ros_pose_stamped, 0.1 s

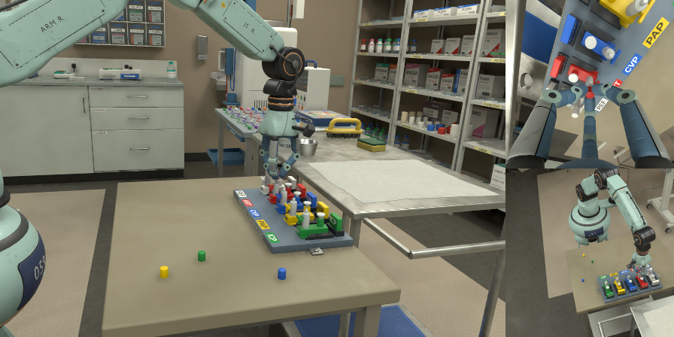R 576 142 90, -1 -1 -100, -100 5 1, 9, tips 0 -12 146, 11 6 147, -11 7 146. Base. Camera 262 -757 374, 26 92 -28, 96 -26 4
pose: {position: {x: 0.5765, y: 0.1417, z: 0.0901}, orientation: {x: 0.688, y: -0.726, z: 0.000, w: 0.005}}
gripper: {position: 0.0087}
thumb: {thumb_x: 0.0000, thumb_y: -0.0116, thumb_z: 0.1462}
index: {index_x: 0.0109, index_y: 0.0060, index_z: 0.1466}
middle: {middle_x: -0.0112, middle_y: 0.0066, middle_z: 0.1461}
base: {forward: 0.0000, left: 0.0000, turn_left: 0.000}

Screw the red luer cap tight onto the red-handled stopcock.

pose: {position: {x: 0.5765, y: 0.1417, z: 0.0891}, orientation: {x: 0.688, y: -0.726, z: 0.000, w: 0.005}}
gripper: {position: 0.0000}
thumb: {thumb_x: 0.0000, thumb_y: -0.0016, thumb_z: 0.1413}
index: {index_x: -0.0021, index_y: -0.0028, index_z: 0.1388}
middle: {middle_x: 0.0015, middle_y: -0.0005, middle_z: 0.1392}
base: {forward: 0.0002, left: 0.0000, turn_left: 0.000}
